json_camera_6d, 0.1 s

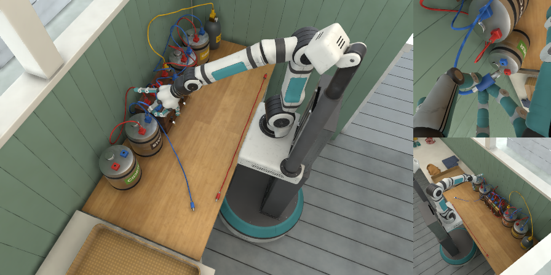R -224 -124 1242, -69 37 63, -11 80 -59, 13, tips 0 -14 145, 112 -36 129, 8 13 145, -7 13 145, -99 -31 141. Base. Camera 1395, 0 -51 -86
{"arm": {"position": [-0.224, -0.124, 1.242], "rotation": [0.717, 0.472, 0.513, -0.107, 0.802, -0.588], "gripper": 0.013, "thumb": [0.000, -0.014, 0.145], "index": [0.112, -0.036, 0.129], "middle": [0.008, 0.013, 0.145], "ring": [-0.007, 0.013, 0.145], "little": [-0.099, -0.031, 0.141]}, "base": [0.000, 0.000, 0.000]}

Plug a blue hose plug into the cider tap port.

{"arm": {"position": [-0.266, -0.082, 1.206], "rotation": [0.591, 0.418, 0.690, 0.054, 0.833, -0.551], "gripper": 0.019, "thumb": [0.000, 0.020, 0.117], "index": [0.112, -0.037, 0.130], "middle": [-0.009, -0.014, 0.122], "ring": [0.008, -0.014, 0.122], "little": [-0.099, -0.031, 0.141]}, "base": [0.000, 0.000, 0.000]}
